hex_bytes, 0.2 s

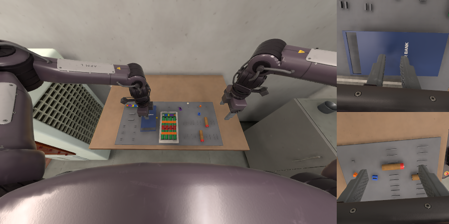R 280 468 301, 0 100 0, -1 0 -100, 80. L -123 563 327, 0 100 -1, 2 1 100, 23. Base. Head 0 58. Camera 626, 0 85 53, 100 0 0

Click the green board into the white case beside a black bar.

8008008008008008004619D5960803800800800CA7800800800800800
